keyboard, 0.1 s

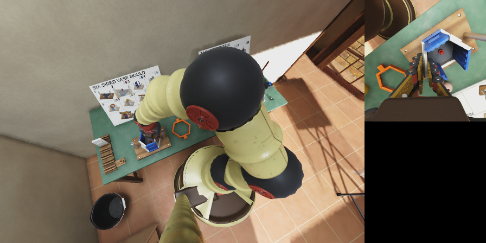R -152 772 251, 0 100 0, -99 0 11, 7. Camera 903, 0 91 42, 100 0 0

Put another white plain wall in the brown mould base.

> a1 f2 x7
